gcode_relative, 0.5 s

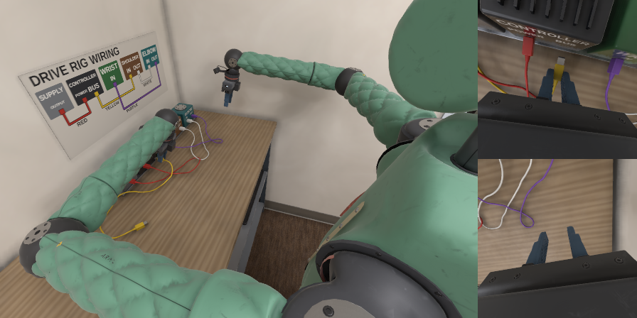R 878 -407 990, 16 8 -98, 42 -91 0, 36. L 889 -1 870, 31 14 -94, 42 -91 0, 15. Base. Camera 137 334 1485, 52 -57 -64, -74 -67 0

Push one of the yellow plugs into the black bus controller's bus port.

T2 G91 G1 X6.5 Y4.0 Z-0.3 A-0.1 B-0.4 C0.0 S0.1
